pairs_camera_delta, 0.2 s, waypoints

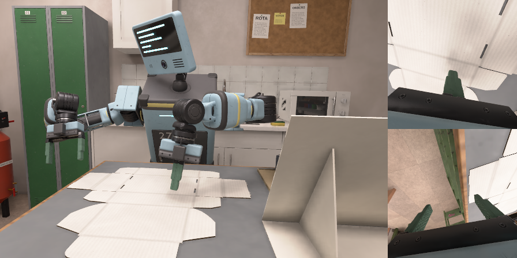R -440 101 850, 11 95 -28, 99 -14 -7, 101. L -53 156 689, -18 98 1, 98 18 -9, 0. Base. Camera 300, 2 -99 -15

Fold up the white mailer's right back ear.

R: position x=+24 y=+7 z=-23 rotation rx=+3.0 ry=+0.0 rz=+0.3 grip=-3 | L: position x=+1 y=+4 z=-3 rotation rx=+0.9 ry=-1.7 rz=-0.3 grip=+1 | base forward=+0 left=+0 turn_left=+0.0
